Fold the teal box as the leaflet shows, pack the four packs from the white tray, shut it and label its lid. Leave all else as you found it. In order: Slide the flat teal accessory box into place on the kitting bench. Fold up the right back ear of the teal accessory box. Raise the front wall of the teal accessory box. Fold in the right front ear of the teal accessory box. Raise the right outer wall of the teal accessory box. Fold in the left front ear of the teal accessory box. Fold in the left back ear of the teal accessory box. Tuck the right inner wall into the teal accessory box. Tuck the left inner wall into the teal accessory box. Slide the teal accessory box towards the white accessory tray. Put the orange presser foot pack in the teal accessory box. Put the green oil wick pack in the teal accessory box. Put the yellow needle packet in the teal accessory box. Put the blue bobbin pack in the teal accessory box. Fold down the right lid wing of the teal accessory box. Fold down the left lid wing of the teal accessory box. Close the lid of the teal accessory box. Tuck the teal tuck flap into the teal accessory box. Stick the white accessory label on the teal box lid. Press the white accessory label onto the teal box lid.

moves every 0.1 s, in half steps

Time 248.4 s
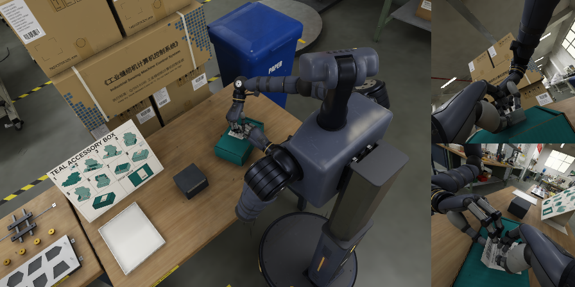C552 R493789489519595476434495425011t515533624i523560626m506559624r490540566l479539559e568731492 L500782482447544573541588476026t515474625i524433626m507434625r490460566l479461560e492771374

hold
Rt500500501m500504504
Rm500505504 L498500501
Rm500506504 L500498500
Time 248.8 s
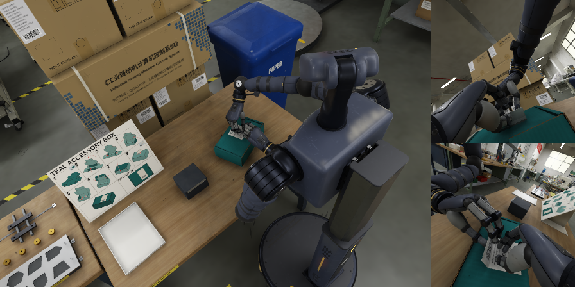C552 R493789489519595476434494425010t515533625i523560626m506558624r490540566l479539559e568731492 L500782481447544573541588476025t515473625i524433626m507434625r490460566l479461560e492771374

Rt500499500m500507504 L503496501
L503496501
Rm500508504
Rt499499500
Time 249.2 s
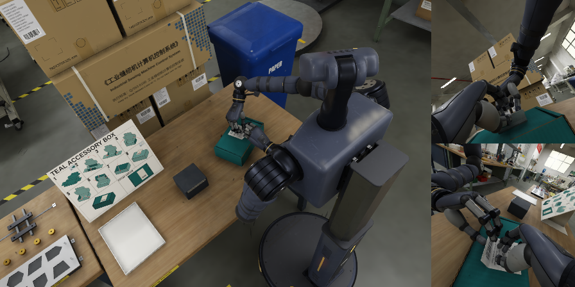C552 R493789489519595476434494425011t516533625i523560626m506558624r490540566l479539559e568731492 L501781481447544573541588476025t515473625i524433626m507434625r490460566l479461560e493771373

Rm500509505
hold
Rm500510505
Rt499499500
hold
Rm499511506
L498502504
Rm500512506 L496504505
hold
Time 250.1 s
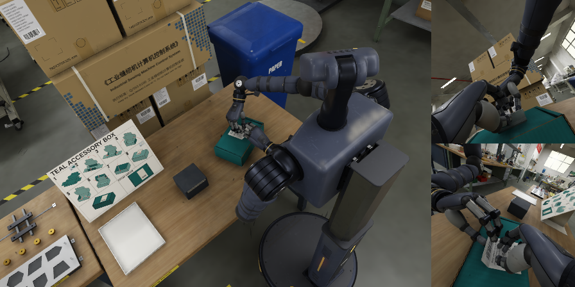C552 R493789489519595476434494425012t515533625i523560626m506559625r490540566l479539559e568731492 L501781481447544573541588476025t515473625i524433626m507434625r490460566l479461560e493771373

Rm500512505 L496502505
Rm500513505 Le493496504
hold
L501498502
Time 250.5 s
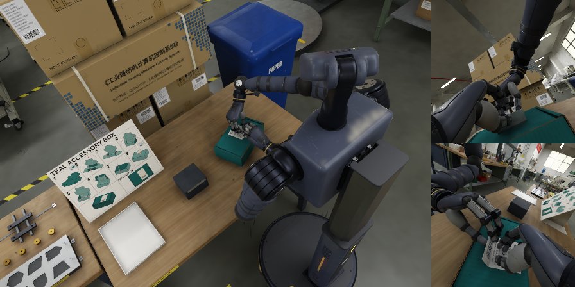C552 R493789489519595476434494425012t515533625i523560626m506560625r490540566l479539559e568731492 L501781482447544573541588476025t515473625i524433626m507434625r490460566l479461560e492770374

Rt500501500m500513506 L510494497
L514488485
L514482471
Rm500514506 L512478452
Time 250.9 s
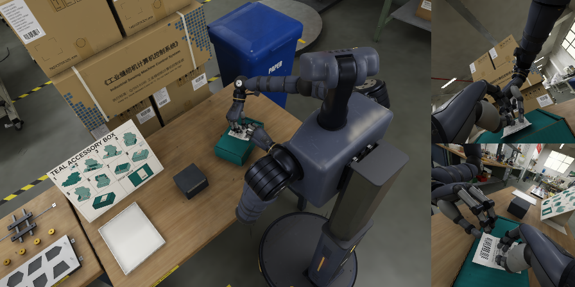C552 R493789489519595476434494425011t515533625i523560626m506560625r490540566l479539559e568731492 L504777477447544573541588476025t515473625i524433626m507434625r490460566l479461560e492771371

L507476432
L500478440
L498490471
hold
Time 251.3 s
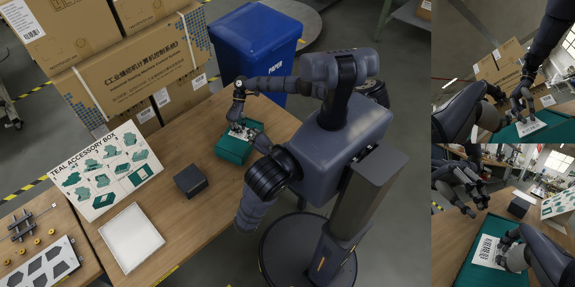C552 R493789489519595476434494425011t515533625i523560626m506560625r490540566l479539559e568731492 L505774466447544573541588476025t515473625i524433626m507434625r490460566l479461560e490771362

Rm500515506
hold
R501512502 L491496480t500508500i500492500m500491501
R501500502501498497500 L480486437t500516500i500484500m500483501
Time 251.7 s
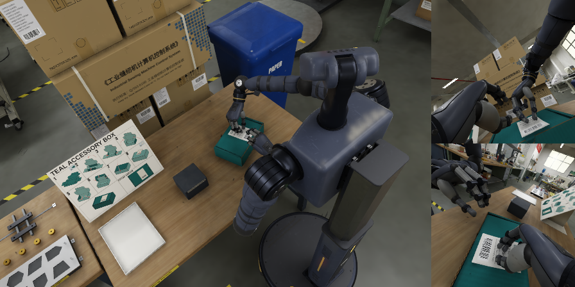C552 R493788490519595476434495425012t515533625i523560626m506562626r490540566l479539559e568731492 L504773463447544572541588476034t515477625i524429626m507429625r490460566l479461560e490771361

R507496496505498501500 L479484431t500517500i500483500m499483500
R517498481513500511500 L488490463e477492472
R528502472517502518500m500504501
R534504471518502520500m500500499
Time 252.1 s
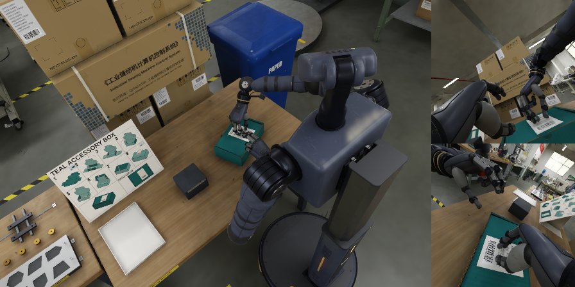C552 R497788486510598486434496425018t515533625i523560626m506573630r490540566l479539559e579733495 L502771456447544573541588476062t515491625i524415626m506415625r490460566l479461560e485770353

R533504474519502521500m500496499
R530504471519502521500m500494498
R520506475513500515500m500492497
R508516486m500492497 L499500498
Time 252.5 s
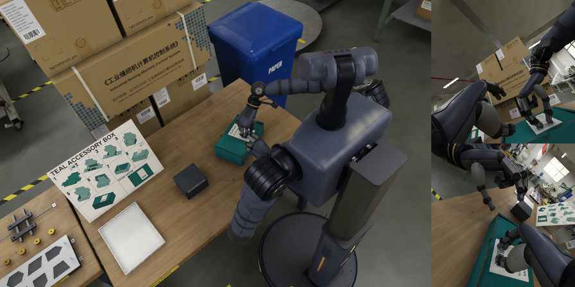C552 R502789481497600497434496425014t515533625i523560626m506565627r490540566l479539559e594736496 L502771456447544573541588476062t515492625i524415626m506415625r490460566l479461560e485770353

R501520497501500502500
R501516502m500496499
R501510502
R500500500t500499500m500499499
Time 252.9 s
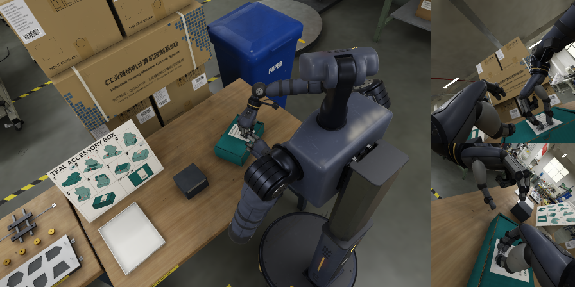C552 R502789481497600498434496425011t515534624i523560626m506560626r490540566l479539559e595736496 L502771456447544573541588476062t515492625i524415626m506415625r490460566l479461560e485769353

R500494500
hold
Rm500501500
R500498500
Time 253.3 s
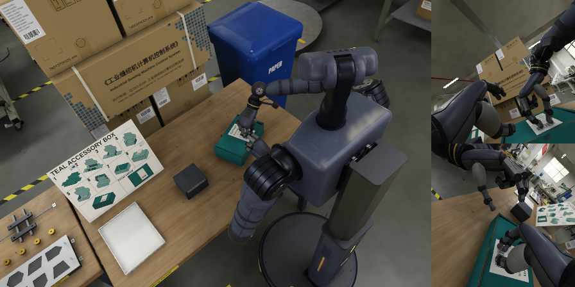C552 R502789481497600498434496425012t515533624i523560626m506560625r490540566l479539559e595736496 L502771456447544572541588476062t515492625i524415626m506415625r490460566l479461560e485770353

hold
hold
hold
R498500501 L501500497
L502500496
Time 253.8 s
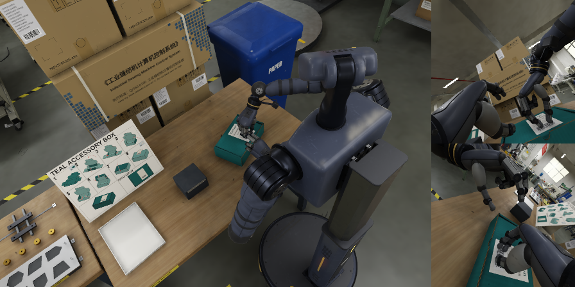C552 R501789481497600497434496425012t515533624i523560626m506561625r490540566l479539559e594736496 L502771456447544572541588476062t515492625i524415626m506415625r490460566l479461560e485769353

hold
hold
hold
R503496498t500492500i500509500m500508500
R507494496t500486500i500515500m500514500
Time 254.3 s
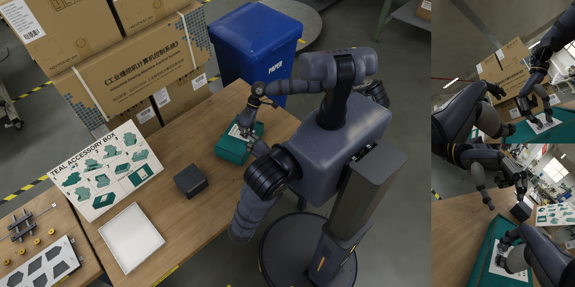C552 R502788481497600497434496425016t515531624i523562626m506563625r490540566l479539559e595736497 L503771455447544572541588476062t515492625i524415626m506415625r490460566l479461560e485770353

R505494497t500487500
hold
R500500500
hold
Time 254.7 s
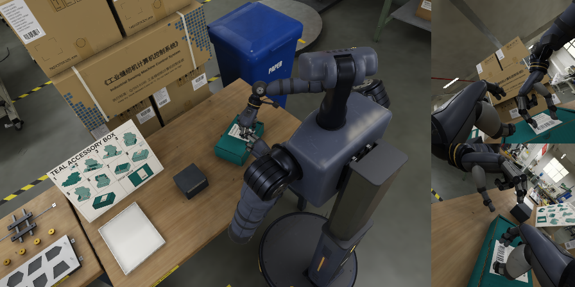C552 R502787481497600497434496425041t515519624i523575626m506575625r490540566l479539559e595736497 L503771455447544572541588476062t515492625i524415626m506415625r490460566l479461560e485770353

R498504501
R497508502
R498516501
R500520500
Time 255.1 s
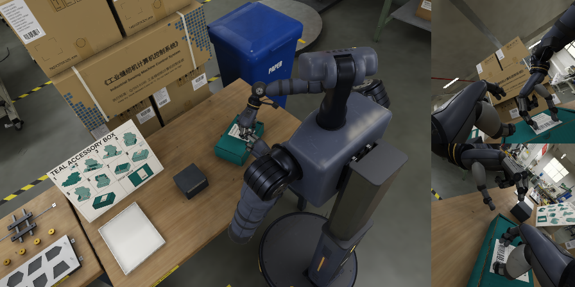C552 R502789481497600497434496425041t515518624i523575626m506575625r490540566l479539559e595736496 L503771455447544572541588476062t515492625i524415626m506415625r490460566l479461560e485770353

R500506500
R498496501
R478494515
R459496526
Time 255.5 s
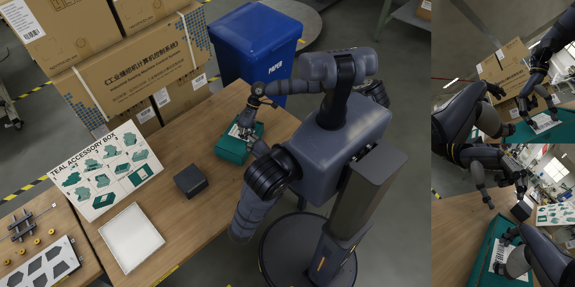C552 R500789483497600498434496425041t515518624i523575626m506575625r490540566l479539559e593736496 L503771456447544572541588476062t515492625i524415626m506415625r490460566l479461560e485770353

R467506519
R487514505
R500506500
R499496503
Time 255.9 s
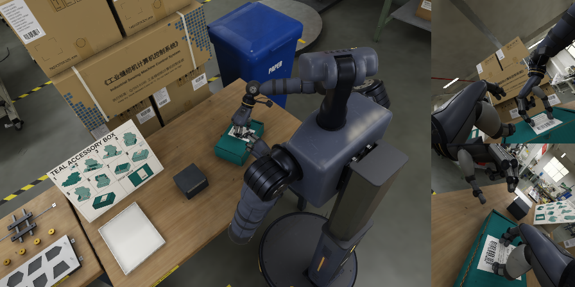C552 R496789485497600498434496425042t515518624i523575626m506575625r490540566l479539559e588736496 L503771455447544573541588476062t515492625i524415626m506415625r490460566l479461560e485769353

R479494516t499501500
R459496526
R469508518
R489514504
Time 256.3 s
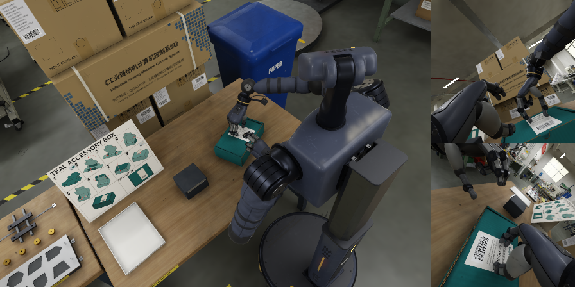C552 R490789488497600497434496425042t515518624i523575626m506575625r490540566l479539559e581734495 L502771455447544572541588476062t515492625i524415626m506415625r490460566l479461560e485770353

R503506501t500501500
R499496503
R477494516t500501500
R459496526
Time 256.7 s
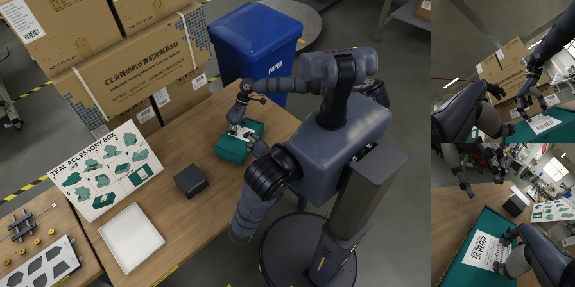C552 R488788490497600497434496425041t515519624i523575626m506575625r490540566l479539559e579734495 L503771456447544572541588476062t515492625i524415626m506415625r490460566l479461560e485770353

R470508517
R490514506
R501506502
R505490501
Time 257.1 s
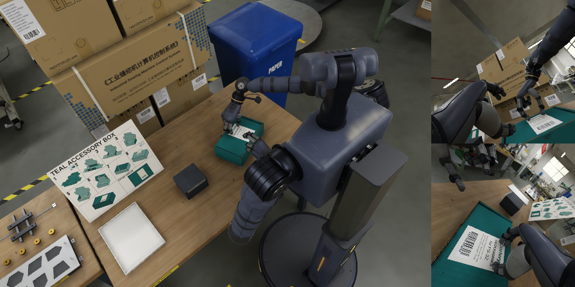C552 R484789492497600498434496425041t515519624i523575626m506575625r490540566l479539559e573732494 L503771455447544573541588476062t515492625i524415626m506415625r490460566l479461560e485769353

R515458510
R531426519
R553422528
R566434536
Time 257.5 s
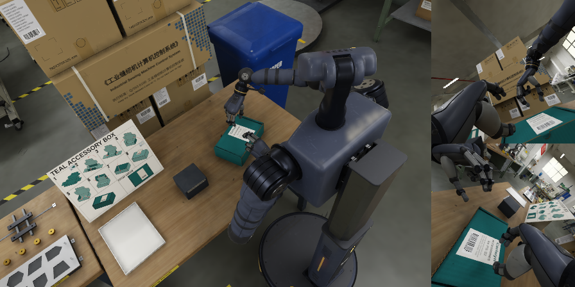C552 R490776496497600498434496425041t515519624i523575626m506575625r490540566l479539559e581728499 L502771455447544573541588476062t515492625i524415626m506415625r490460566l479461560e485770353

R576452540
R580464544e568490514
R583476545
R579486542
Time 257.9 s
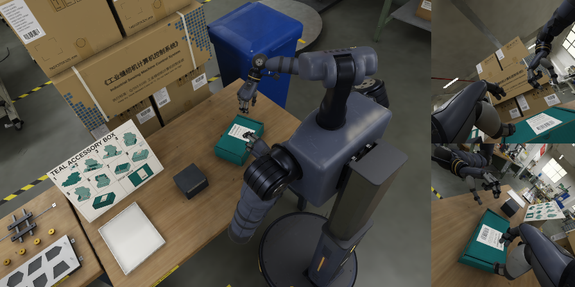C552 R507768506496600498434496425041t515519624i523575626m506575625r490540566l479539559e597725503 L502771456447544573541588476062t515492625i524415626m506415625r490460566l479461560e485769353

R552494526
hold
hold
hold
